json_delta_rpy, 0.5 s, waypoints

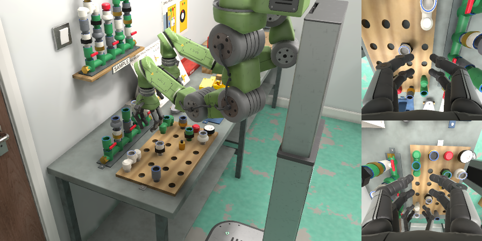R 465 -132 187, 1 0 -100, -100 -6 -1, 32, tips 18 -24 147, 18 24 147, -18 24 147, -18 -24 146. L 474 30 123, 0 0 -100, 100 -1 0, 31, tips 19 24 147, 18 -24 146, -18 -24 146, -18 24 147. Base. Camera -179 1073 904, 37 -76 -53, -90 -44 0

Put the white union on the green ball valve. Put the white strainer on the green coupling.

{"right": {"position": {"x": -103.7, "y": 12.4, "z": -59.7}, "rotation": {"roll": -0.2, "pitch": 0.6, "yaw": -1.4}, "thumb": {"thumb_x": 0.1, "thumb_y": -0.2, "thumb_z": 0.2}, "index": {"index_x": 0.0, "index_y": 0.3, "index_z": 0.1}, "middle": {"middle_x": 0.0, "middle_y": 0.0, "middle_z": 0.3}, "ring": {"ring_x": 0.0, "ring_y": -0.4, "ring_z": 0.6}}, "left": {"position": {"x": -53.2, "y": 10.7, "z": -43.3}, "rotation": {"roll": 0.1, "pitch": 0.0, "yaw": 0.5}, "thumb": {"thumb_x": 0.0, "thumb_y": 0.4, "thumb_z": -0.5}, "index": {"index_x": 0.0, "index_y": 0.1, "index_z": 0.1}, "middle": {"middle_x": 0.0, "middle_y": 0.1, "middle_z": 0.1}, "ring": {"ring_x": 0.0, "ring_y": -0.1, "ring_z": 0.1}}}
